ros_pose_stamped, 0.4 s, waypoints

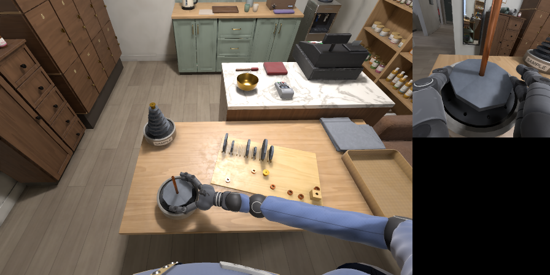R 496 123 892, 26 93 -25, 97 -24 10, 131, tips 0 -73 180, 15 85 178, -15 75 180. Base. Head 0 50. Camera 132 -6 1728, 64 0 -77, 0 -100 0
pose: {position: {x: 0.4963, y: 0.1234, z: 0.8923}, orientation: {x: -0.605, y: -0.510, z: -0.505, w: 0.345}}
gripper: {position: 0.1313}
thumb: {thumb_x: 0.0000, thumb_y: -0.0735, thumb_z: 0.1796}
index: {index_x: 0.0152, index_y: 0.0852, index_z: 0.1779}
middle: {middle_x: -0.0152, middle_y: 0.0755, middle_z: 0.1805}
base: {forward: 0.0000, left: 0.0000, turn_left: 0.000}
head: {pan: 0.001, tilt: 0.872}

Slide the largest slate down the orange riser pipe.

pose: {position: {x: 0.4957, y: 0.1219, z: 0.8922}, orientation: {x: -0.606, y: -0.510, z: -0.504, w: 0.345}}
gripper: {position: 0.1491}
thumb: {thumb_x: 0.0000, thumb_y: -0.0852, thumb_z: 0.1756}
index: {index_x: 0.0152, index_y: 0.0853, index_z: 0.1779}
middle: {middle_x: -0.0152, middle_y: 0.0822, middle_z: 0.1795}
base: {forward: 0.0001, left: -0.0001, turn_left: 0.000}
